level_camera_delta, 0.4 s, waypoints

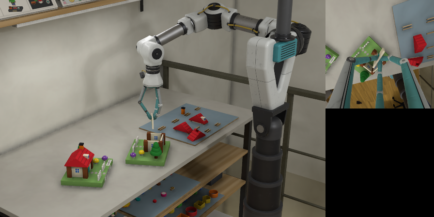R -40 862 2061, 0 100 -1, 99 0 12, 1, tips 0 -11 199, 4 3 199, -4 3 199. Base. Camera 1001, 0 37 93, 100 0 0

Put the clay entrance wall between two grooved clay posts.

R478516443500529501504t500513496i484490493m516490492 B500500500
